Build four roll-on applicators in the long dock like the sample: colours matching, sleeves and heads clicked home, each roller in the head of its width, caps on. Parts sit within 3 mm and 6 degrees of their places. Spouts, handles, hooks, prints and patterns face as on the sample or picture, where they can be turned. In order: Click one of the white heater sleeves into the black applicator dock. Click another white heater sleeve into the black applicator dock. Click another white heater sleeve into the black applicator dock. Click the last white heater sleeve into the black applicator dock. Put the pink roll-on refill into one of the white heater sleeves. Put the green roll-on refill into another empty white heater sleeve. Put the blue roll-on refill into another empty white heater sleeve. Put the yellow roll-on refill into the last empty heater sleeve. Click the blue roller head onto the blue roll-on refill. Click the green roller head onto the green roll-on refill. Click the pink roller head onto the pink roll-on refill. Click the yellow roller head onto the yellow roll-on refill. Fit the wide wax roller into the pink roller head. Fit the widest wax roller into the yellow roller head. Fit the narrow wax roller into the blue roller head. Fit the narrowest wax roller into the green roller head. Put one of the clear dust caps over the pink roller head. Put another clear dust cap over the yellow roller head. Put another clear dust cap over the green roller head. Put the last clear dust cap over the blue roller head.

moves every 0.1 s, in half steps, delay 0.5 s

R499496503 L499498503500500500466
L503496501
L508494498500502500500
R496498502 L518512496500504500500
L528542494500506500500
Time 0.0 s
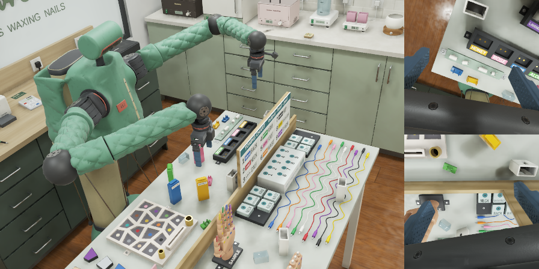C535 R482744561500600500533500595110e365708515 L546750711500600500468500405110e497713827

L533572491500506500500
L537590489499508498500e519536475
L532598492499508498500
L526604494
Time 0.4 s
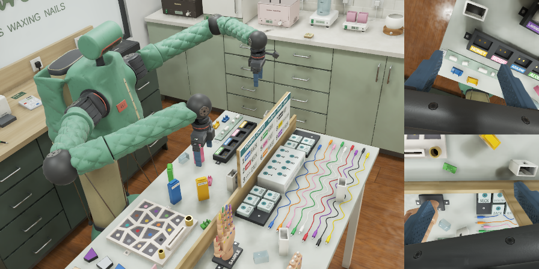C535 R482744561500600500533500595110e365708515 L548749711500600500467500406076e498713826

L519598498500502500500
L511586499500502500500e514540482
L503566501e509526487
L501544502
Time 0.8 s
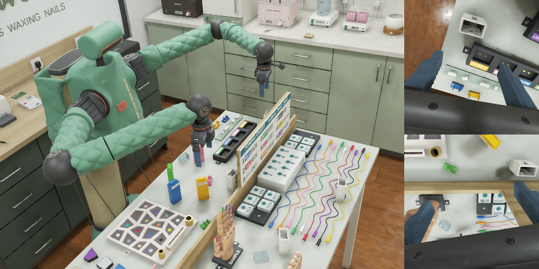C535 R482744561500600500533500595110e365708515 L555766708500600500462500408076e500718823

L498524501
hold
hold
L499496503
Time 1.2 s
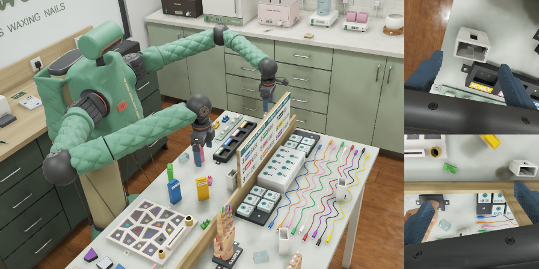C535 R482744561500600500533500595110e365708515 L559786707500600501460500408076e503727821

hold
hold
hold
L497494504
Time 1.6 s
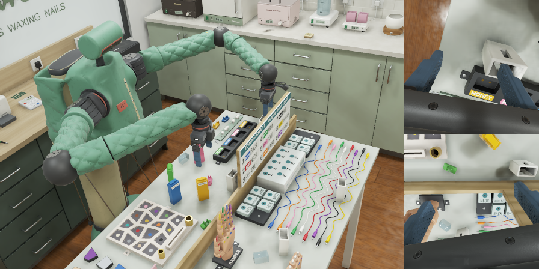C535 R481744561500600500533500595110e365708515 L559791707500600500460500408076e503729821

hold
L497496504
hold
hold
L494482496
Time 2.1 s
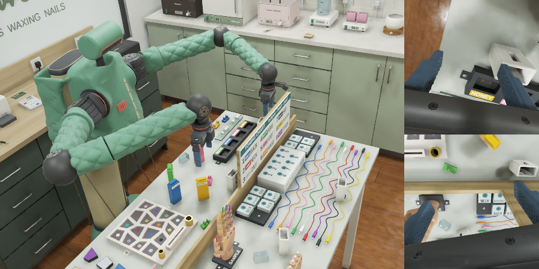C535 R482744561500600500533500595110e365708515 L559791707500600500460500408076e503729821

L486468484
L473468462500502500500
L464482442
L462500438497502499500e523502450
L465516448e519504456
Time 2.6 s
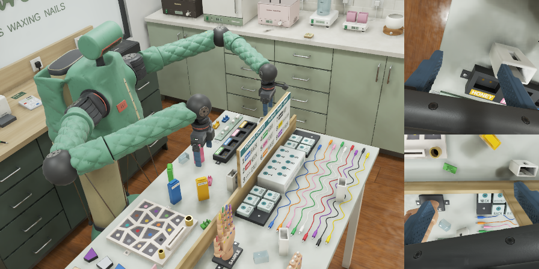C535 R482744561500600500533500595110e365708515 L559790708500600500460500408076e503729821

L477522469
L488522488500500500500
L496512500
L498504501
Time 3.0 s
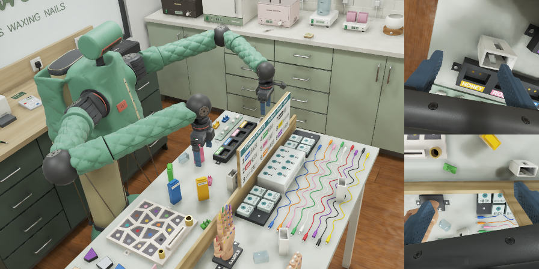C535 R481744561500600500533500595110e365708515 L554785700500600500459500409076e505727817

hold
hold
L498512501
L499526503
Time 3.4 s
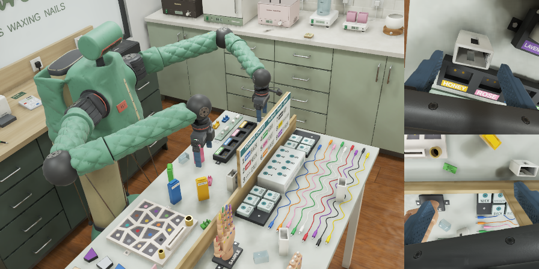C535 R482744561500600500533500595110e365709515 L550790692500600500459500409076e507728812

L499536503
L499536503
L499530503
L499518503
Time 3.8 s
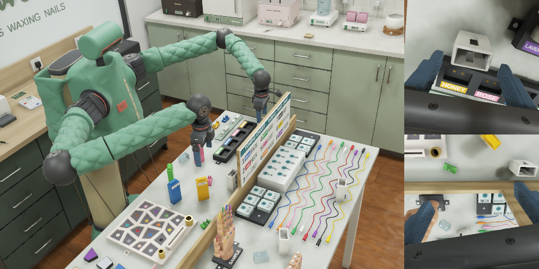C535 R481744561500600500533500595110e365709515 L550791692500600500459500409076e507728812

L498508501
hold
L499498503
hold
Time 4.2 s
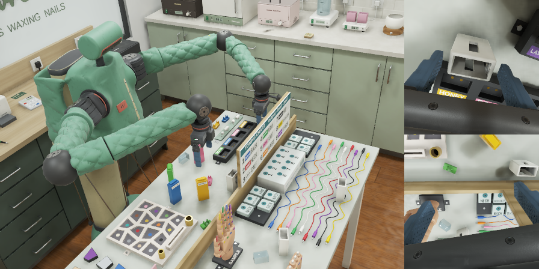C535 R482744561500600500533500595110e365709515 L550798692500600500459500409076e507732811

hold
hold
L499498503500498500460
L499498503500498500460
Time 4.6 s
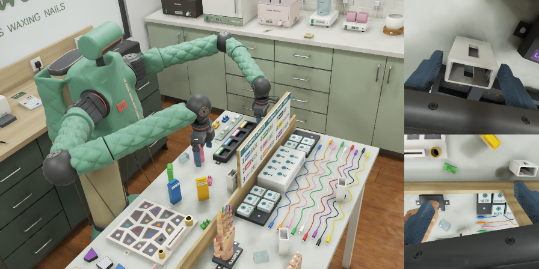C535 R481744561500600500533500595110e365709515 L550800692500600500459500409076e508733811

L498498501500500500460
L496498502500500500460
L497498504500500500490
L499498503500500500490
L499498503500500500490
hold
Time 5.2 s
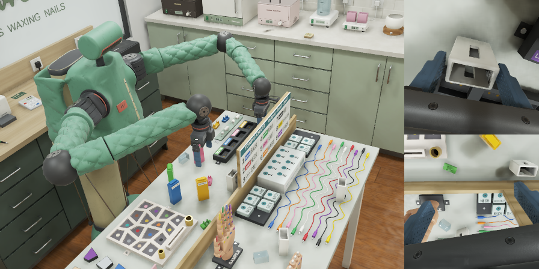C535 R482744561500600500533500595110e365709515 L550801692500600500459500409058e508733811

hold
hold
hold
L495478504500502500500e503490492
L491458509
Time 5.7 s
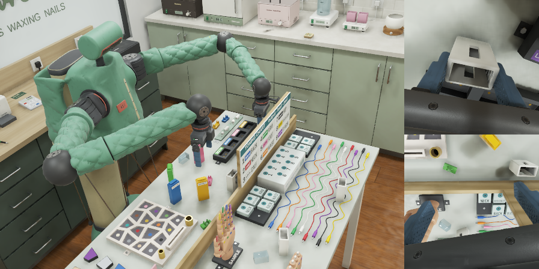C535 R481744561500600500533500595110e365709515 L550801692500600500459500409058e508733811

L474438519500506500500
L455434532500510500500
L445442539500512500500
L442460540500512500500e481490540
L451490536500510500500e485496529
L464512528500508500500
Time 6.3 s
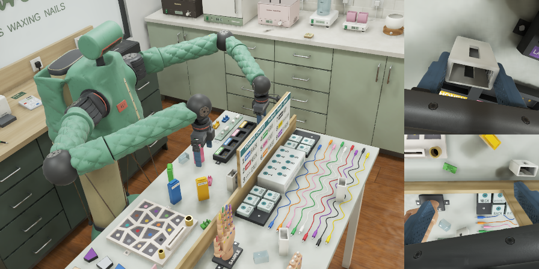C535 R482744561500600500533500595110e365708515 L549797692500600500459500409058e507731812

R501498502 L479524516
L490522507
L495514504
hold
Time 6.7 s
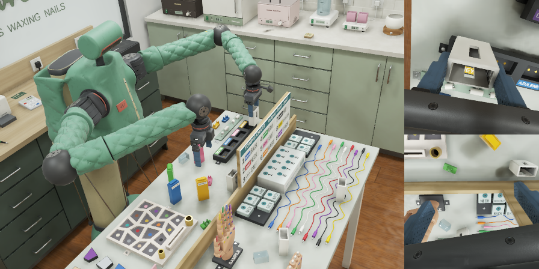C535 R481744561500600500533500595110e365708515 L539786699501600500451500413058e503727821

hold
hold
L501502502
L501508502
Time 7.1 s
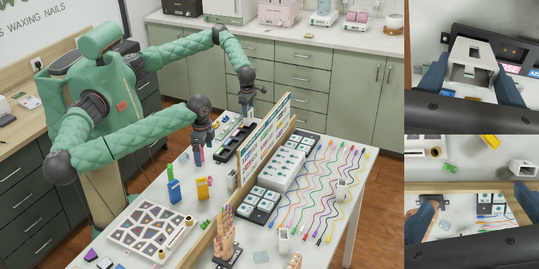C535 R482744561500600500533500595110e365708515 L533790703501600500448501414058e501728825

L499510503498500501500
L499510503
L499514503
L498520501
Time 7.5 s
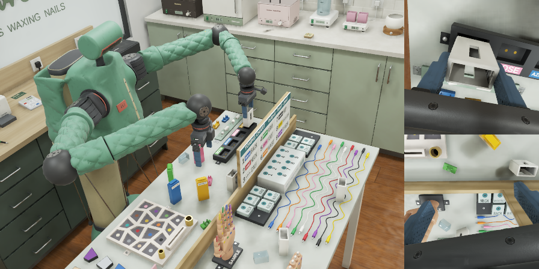C535 R482744561500600500533500595110e365708515 L533791703501600500448501414058e500729825

L498524501
L499526503
L499526503
L499528503
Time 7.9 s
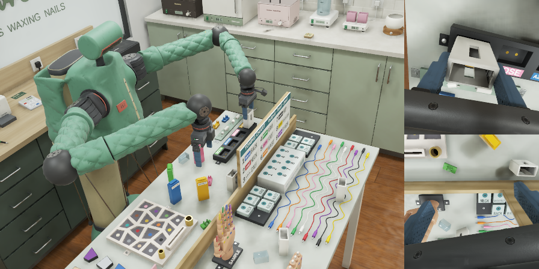C535 R482744561500600500533500595110e365708515 L534793703501600499448500414058e500730826

L499530503
L499528503
L499512503e503502496
L499496503
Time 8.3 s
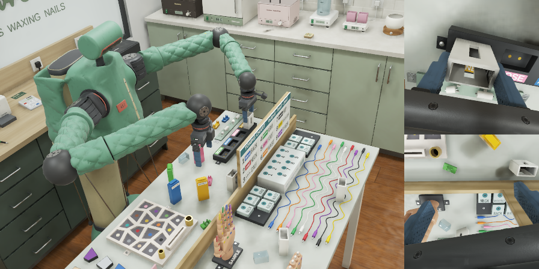C535 R482744561500600500533500595110e365708515 L534798703500600500448500414058e501732825

L499492503
hold
hold
hold
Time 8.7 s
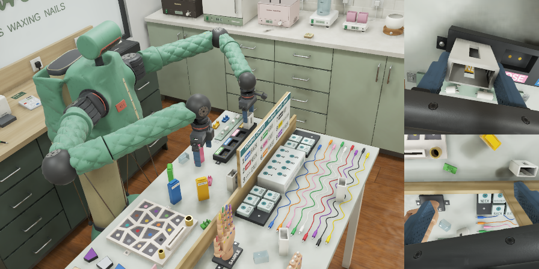C535 R481744561500600500533500595110e366708515 L534798703500600500448500414058e501733825

R497496504500500500466 L499492503500500500518
hold
hold
hold
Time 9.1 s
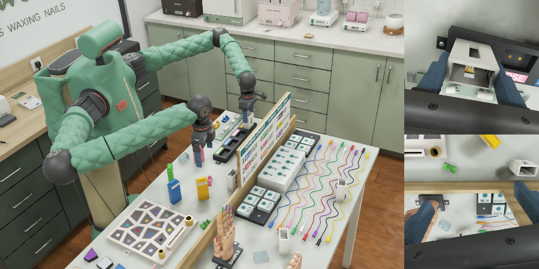C535 R482744561500600500533500595110e365708515 L534798703500600500448500414058e501732825

L498494501
R505496511499502498500 L498480501
R515496522498504496500 L498458501
R528512537497508495500 L496430500
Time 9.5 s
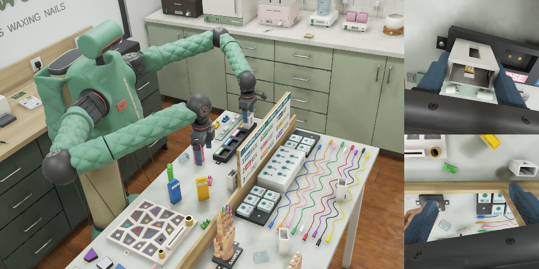C535 R482744561500600500533500595087e365708515 L534798703500600500448500414063e501731825

R536534549497512493500 L494414496e504470489
R541552556497514493500 L492412493e506466484
R548562560496514491500 L489418485e508466479
R548566560496512491500 L487444482
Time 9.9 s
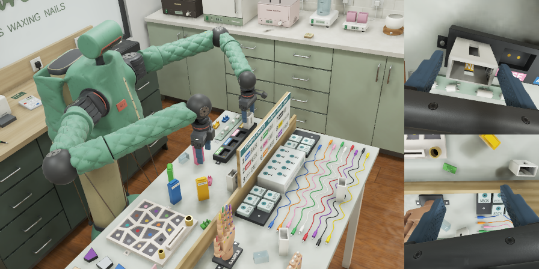C535 R482744562500600500533500594076e365708515 L534795703500600500448500414076e501731825

R546568560496514491500e570512518 L485466483
R543568555496514491500e569508521 L489492490
R541574554496512491500 L493508494
R536576549497510493500 L497512499
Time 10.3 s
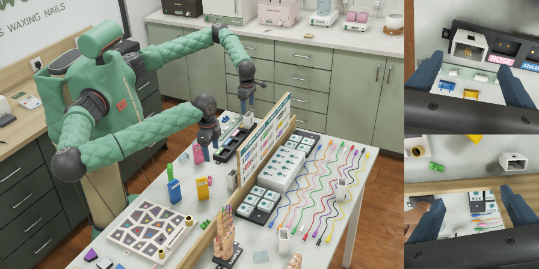C535 R490750571505600498540500591076e373707517 L533779702501600500448500414076e501724824

R533578542497510493500
R524574533497508495500e555526519
R514560520498504496500e539522513 L496496502
R506544513499502498500e528520509
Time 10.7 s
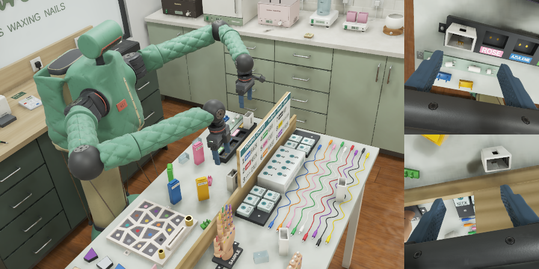C535 R500766583510599494550500587076e386708520 L530771698500600500448500414076e502720821

R501530506
R498514501
hold
R498496501
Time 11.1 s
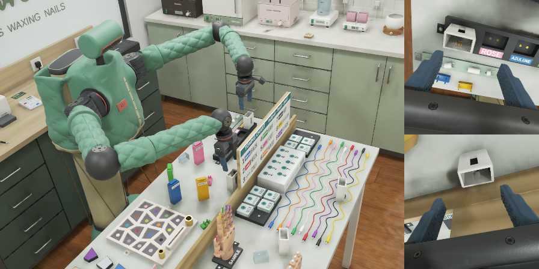C535 R507783592514599490556500583076e397713524 L530774698500600500448500414076e502721821

hold
hold
hold
hold
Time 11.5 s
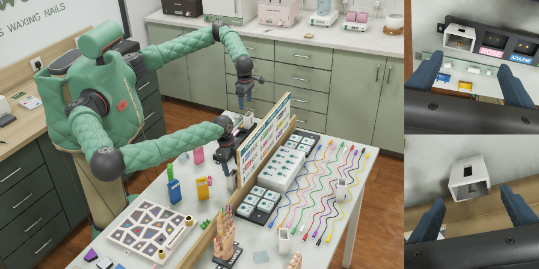C535 R508790593514598490557500582076e400716524 L530773698500600500448500414076e502721821

R496494502 L497498499
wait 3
R497512499499502498500
R497528499
R497538499
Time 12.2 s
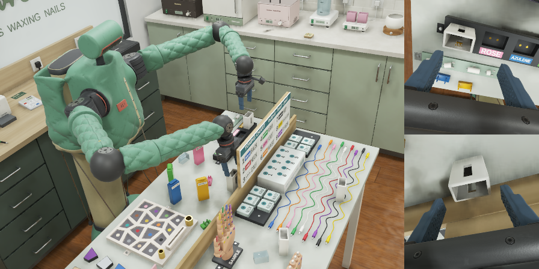C535 R508790593514598490556500583076e400716524 L530773698500600500448500414076e502721821

R499540498
R497532499
R498522501
hold
hold
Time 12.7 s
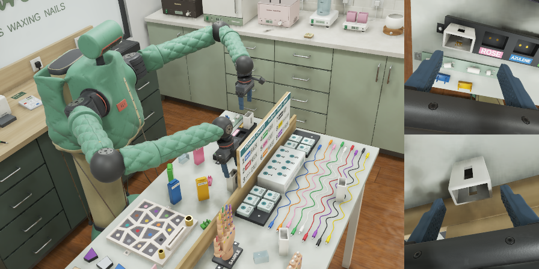C535 R508793593515598489557500582076e400717524 L530773698500600500448500414076e502721821

R498496501
hold
R498498501500500500460
R498498501500500500460
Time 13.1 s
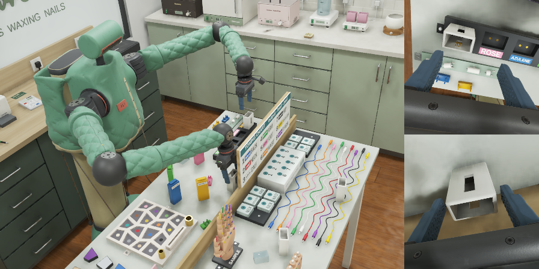C535 R508800593515598489557500582076e400720524 L530773698500600500448500414076e502721821

R498498501500500500460
R498496501500500500490
R498496501500500500490
R498496501500500500490
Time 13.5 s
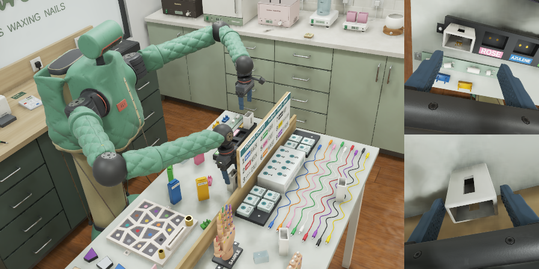C535 R508801593515598489557500582076e401721524 L530773698500600500448500414076e502721821

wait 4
R497476508
R496454520e516480510
R492440545e529470520
R488440574500498500500
R487450596500496500500
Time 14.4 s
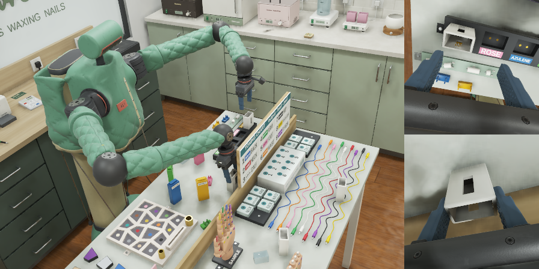C535 R508801593515598489557500582058e401721524 L530773698500600500448500414076e502721821

R486462608500496500500
R486476608e566482542
R485482611500496500500e572482550
R484488613e576488555
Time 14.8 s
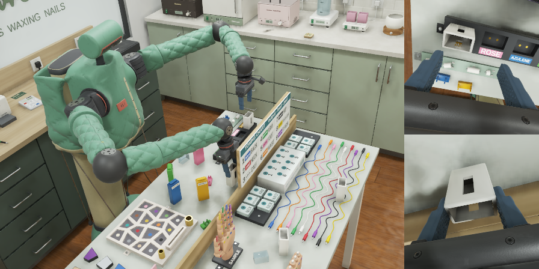C535 R508793597515598490557500582058e402716525 L530773697500600500448500414076e502721821

R482498612500496500500e574494554
R485510595
R487520577500498500500
R491526548
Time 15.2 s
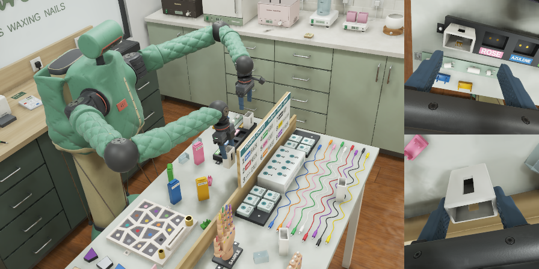C535 R505786619515598490555500583058e412711532 L530773698500600500448500414076e502721821

R495524522502498499500
R496514506
hold
L497496499
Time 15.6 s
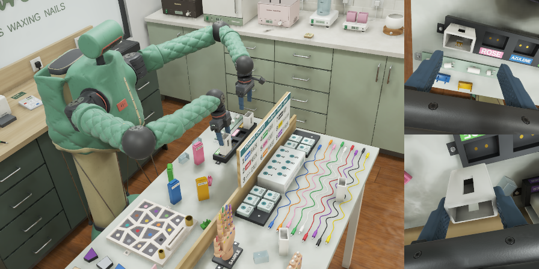C535 R502785642515598489553501585058e426708543 L530773698500600500448500414076e502721821

hold
hold
R497502499
R497506499
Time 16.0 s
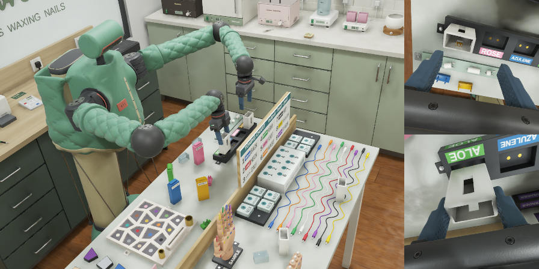C535 R501791649515598490552501585058e432710547 L530773698500600500448500414076e502721821

R496508500
R497510499
R497514499
R497518499
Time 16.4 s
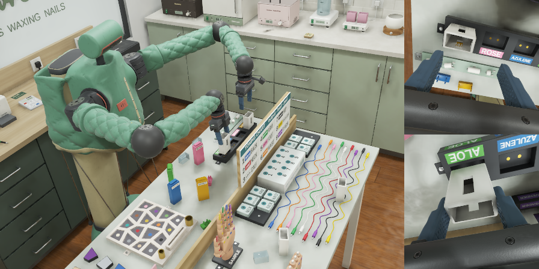C535 R501791649515598490552500585058e432710547 L530773698500600500448500414076e502721821

R497524499
R499526498e512520508
R499526498e509514505
R501528497e508520503
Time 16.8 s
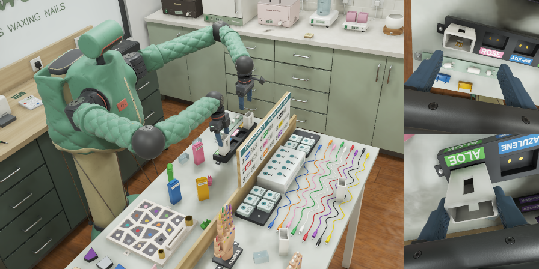C535 R501793649515598490552500585058e432712547 L530773698500600500448500414076e502721821

R501530497
R499528498
R499512498
R498496501
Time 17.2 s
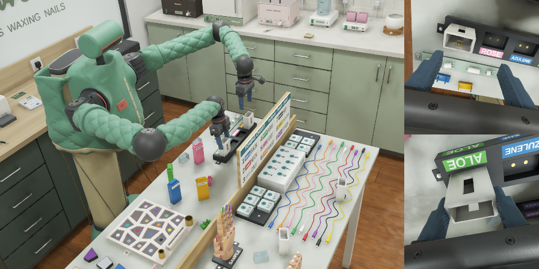C535 R501798649515598490552501585058e433714547 L530773698500600500448500414076e502721821

R498492501
hold
hold
hold
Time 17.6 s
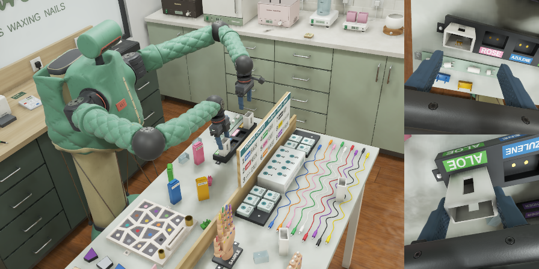C535 R501798649515598490552500585058e433714547 L530773698500600500448500414076e502721821

R498492501500500500518
hold
hold
hold
